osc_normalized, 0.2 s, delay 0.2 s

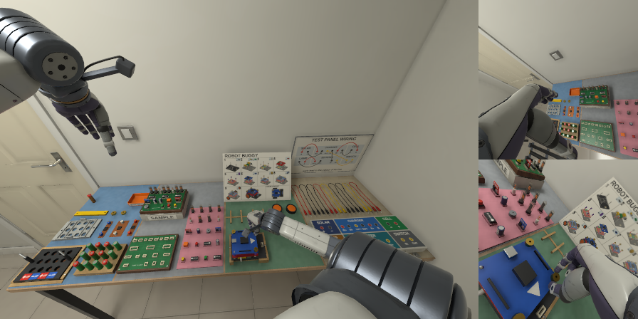R 417 -362 91, -1 -1 -100, 98 -21 -1, 9, tips 16 30 124, 16 64 126, 7 44 70, -10 40 62, -21 39 56. L 614 -8 589, 0 0 -100, -100 0 0, 96, tips 15 12 123, 21 -106 124, 4 -106 125, -13 -107 122, -28 -104 102. Base. Camera 120 -53 788, 65 -50 -57, -61 -80 0

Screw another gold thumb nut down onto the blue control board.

[-0.004, -0.006, 0.002, 0.014, 0.002, 0.309, 1.00, -0.004, -0.007, -0.004, -0.004, -0.005, -0.008, 0.000, 0.000, 0.000, 0.000, 0.000, 0.000, 0.000, 0.000, 0.000, 0.000, 0.000, 0.000, 0.000, 0.000, 0.000, -1.00, 0.000, 0.000, 0.000, 0.000, 0.000, 0.000, 0.000, 0.000, 0.000, 0.000, 0.000, 0.000, 0.000, 0.000, 0.000, 0.000, 0.000, 0.000]
